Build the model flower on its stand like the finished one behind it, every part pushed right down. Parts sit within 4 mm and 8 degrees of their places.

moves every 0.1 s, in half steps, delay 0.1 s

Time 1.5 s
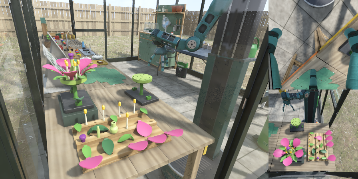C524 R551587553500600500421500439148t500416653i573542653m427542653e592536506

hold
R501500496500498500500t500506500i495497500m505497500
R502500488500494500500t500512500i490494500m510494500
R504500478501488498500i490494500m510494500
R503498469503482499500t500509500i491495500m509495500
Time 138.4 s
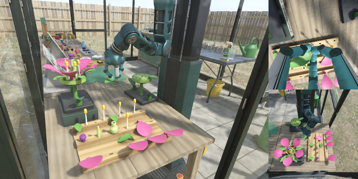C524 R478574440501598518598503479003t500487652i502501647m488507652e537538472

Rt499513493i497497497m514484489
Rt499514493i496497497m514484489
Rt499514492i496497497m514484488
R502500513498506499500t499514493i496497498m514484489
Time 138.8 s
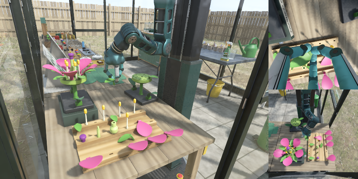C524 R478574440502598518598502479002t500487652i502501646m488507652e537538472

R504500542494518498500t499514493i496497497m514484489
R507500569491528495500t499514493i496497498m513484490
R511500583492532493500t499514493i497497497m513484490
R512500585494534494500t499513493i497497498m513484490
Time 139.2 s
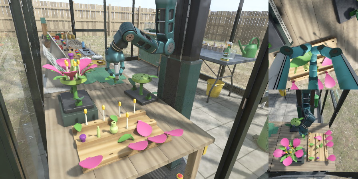C524 R479574450507599513594498465002t500487652i502501647m489507652e541537474

R511498583496536492500t499513493i497497498m512484490
R511496581498536493500t499513493i498497498m512485490
R518496581498536495500t499513493i498497498m512485491
R526496582499536497500t499513493i498497498m512485491
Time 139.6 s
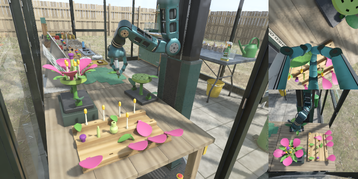C524 R482574467514599507581492442003t500487652i502501647m488507652e547536470

R532496582500536500500t499513493i498497498m512485490
R541496581501536503500t499513493i498497498m513484490
R549496577504536506500t499512493i498497498m513485490
R553494570508534507500t499513493i498497498m513484490
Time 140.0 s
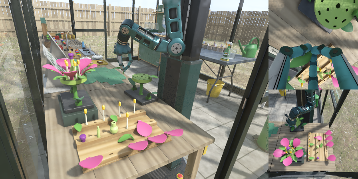C524 R488573482515599502565491425003t500487652i502501647m488507652e553535462

R555496558512532509500t499513493i498497498m513484490
R551496546512528509500t499515492i497497497m514483488
R543498533511520506500t498514492i497497497m515483488
R529498521509514503500t498514493i497497498m514483489
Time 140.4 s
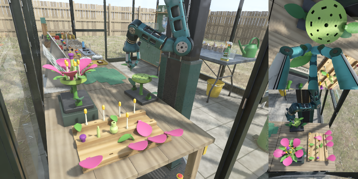C524 R500572496509599505544500410002t500487652i502501646m489507652e560532452

R513500511t498514493i497497498m513484490
R503500503t498514493i497497498m513484490
R500500500t499509495i501499500m510488493
Rt499509495i501499500m510488493
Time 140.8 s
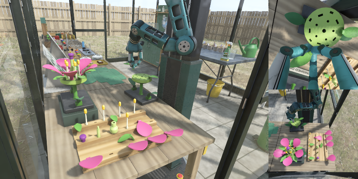C524 R502572498509599507541503409003t500487652i502501646m488507652e562530448

R501510503496498501500t499511494i501499500m510488492
R504530508487496500500t499511495i501498500m510488493
R505542510485494499500t499511495i500498500m510488493
R502542507t499511495i500498500m510488493
